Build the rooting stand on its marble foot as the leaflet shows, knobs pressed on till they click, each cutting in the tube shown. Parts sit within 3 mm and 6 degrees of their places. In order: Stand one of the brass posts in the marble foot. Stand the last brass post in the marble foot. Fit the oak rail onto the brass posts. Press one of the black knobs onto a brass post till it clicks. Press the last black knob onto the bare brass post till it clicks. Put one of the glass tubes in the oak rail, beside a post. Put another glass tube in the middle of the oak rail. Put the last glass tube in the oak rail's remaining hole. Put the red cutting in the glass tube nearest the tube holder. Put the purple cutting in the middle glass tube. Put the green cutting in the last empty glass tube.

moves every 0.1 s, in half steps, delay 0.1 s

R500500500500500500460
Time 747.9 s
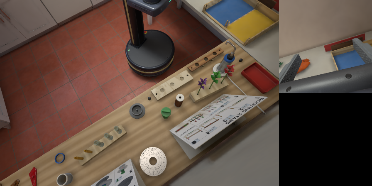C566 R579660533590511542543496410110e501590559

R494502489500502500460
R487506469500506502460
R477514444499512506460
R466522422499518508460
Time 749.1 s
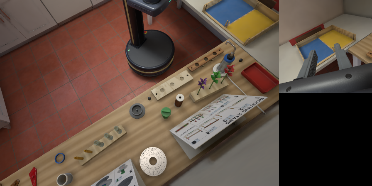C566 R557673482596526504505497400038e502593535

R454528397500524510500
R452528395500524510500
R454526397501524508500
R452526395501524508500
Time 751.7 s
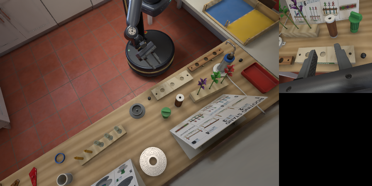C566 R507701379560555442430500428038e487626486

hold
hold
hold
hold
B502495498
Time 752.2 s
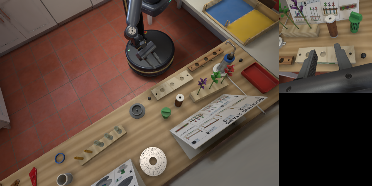C566 R507701380560555442430500428038e487625486

B505488495
B509480491
B512472487
B515464484
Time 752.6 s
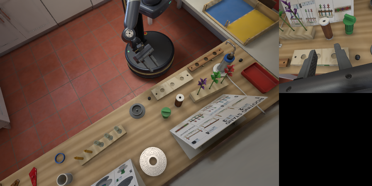C566 R500700371558555440428500430038e483625478

B518458482
B520453480
B522447477
B524443475
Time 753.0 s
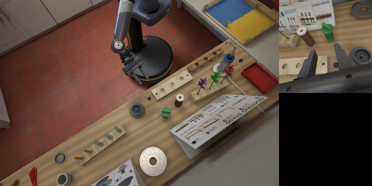C566 R482700349554555437424500435038e472625456

B525440473
B526437472
B526437472
B526436472
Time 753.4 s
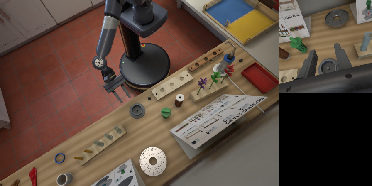C566 R456701322549555432419500442038e455625430

B526437472
B525439473
B524442474
B522446476
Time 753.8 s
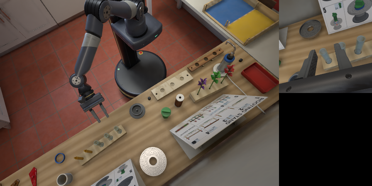C566 R428701297543555429414500448038e436625405

B520451479
B518457481
B516462483
B513470487
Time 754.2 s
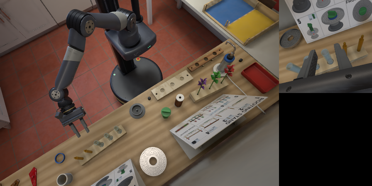C566 R407701281538555426411500454038e421625388

B510478490
B506486494
B503493497
hold
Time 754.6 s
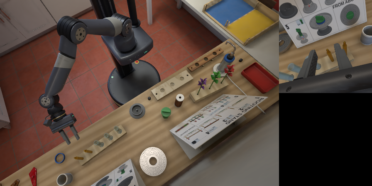C566 R399701275537555425410500456038e416625382

hold
hold
hold
E505502
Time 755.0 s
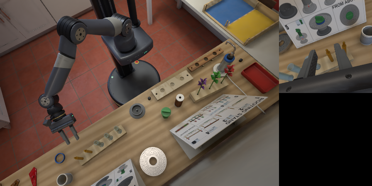C566 R399701275537555425410500456038e416625382

E527508
E559517
E590525
E608530
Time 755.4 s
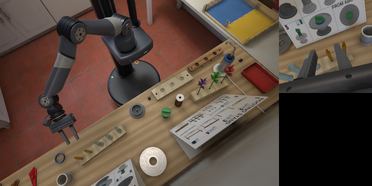C566 R399701275537555425410500456038e416625382

E607530
E587525
E554515
hold
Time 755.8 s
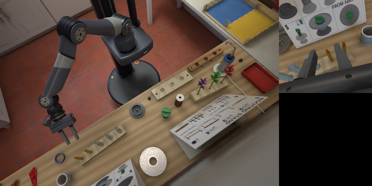C566 R399701275537555425410500456038e416625382

hold
hold
hold
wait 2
R498510495500502500500
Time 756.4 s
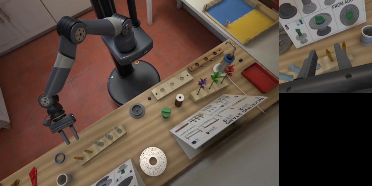C566 R399701275537555425410500456038e416625382

R495526488500506500500
R491548478500510500500
R486564471500512500500
R485570468500512500500
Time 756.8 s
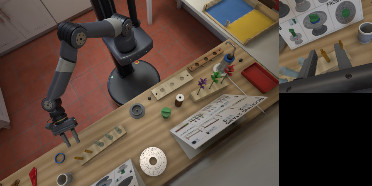C566 R397711271532556423408500462038e414632377

R486564471498512499500
R488548479497510501500
R491532487499508502500
R496514494
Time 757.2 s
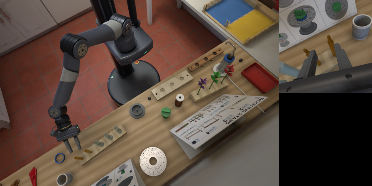C566 R394722265526555421405500468038e413641373

hold
hold
hold
R497508492
R495522479
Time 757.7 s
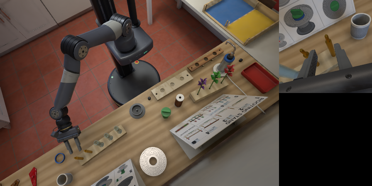C566 R394723264526555421405500469038e413642372

R502536465
R511540456
R514532462
R511522474
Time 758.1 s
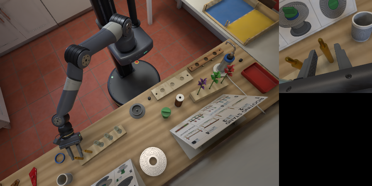C566 R395732256526555421405500469038e413654366

R504510487500500500500
hold
hold
R501496503500502500462
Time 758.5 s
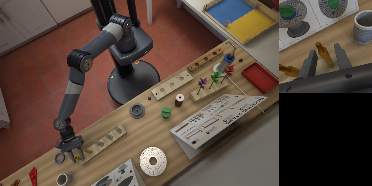C566 R396733254526556421405500468038e413657365

hold
R502498501500500500500
hold
R501498503
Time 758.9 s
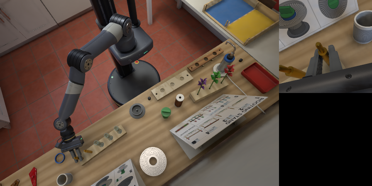C566 R396733254526556421405500469015e414657365

hold
R501494503
R501480503
R501458503
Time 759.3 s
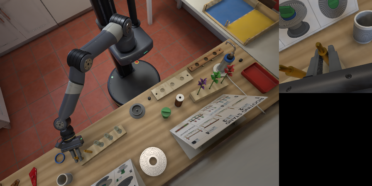C566 R396732254526556421405500469014e414656366

R501436512500498500500
R502424523500496500500
R505420549500492500500
R515428574500488500500
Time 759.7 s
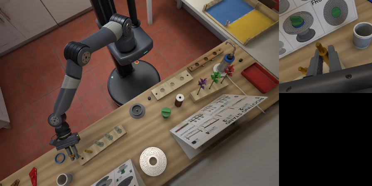C566 R396717259528556422406500466014e414643371

R535444587500482500500
R558460591500474500500
R571474591500470500500
R575480588500470500500
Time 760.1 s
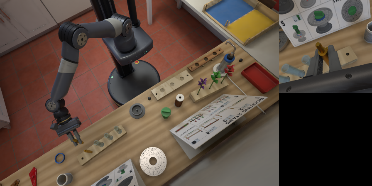C566 R407708278541556428413500451014e417626381

R579486588500470500500
R583488585501470498500
R584490584501470498500
R584494584500468500500
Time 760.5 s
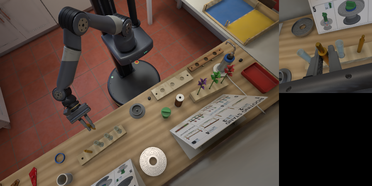C566 R424705296555556438425500433014e422616388

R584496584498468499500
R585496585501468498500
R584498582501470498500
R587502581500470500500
